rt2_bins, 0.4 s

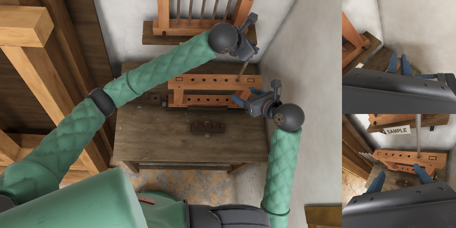R 549 -390 421, 66 44 -61, 45 -88 -15, 78. L 680 -406 530, 33 -68 -65, -90 -44 0, 11. Base. Camera 141 -118 1271, 35 0 -94, 2 -100 0

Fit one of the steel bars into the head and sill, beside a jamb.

0 128 128 128 128 128 128 74 128 128 85 128 128 128 255 128 128 128
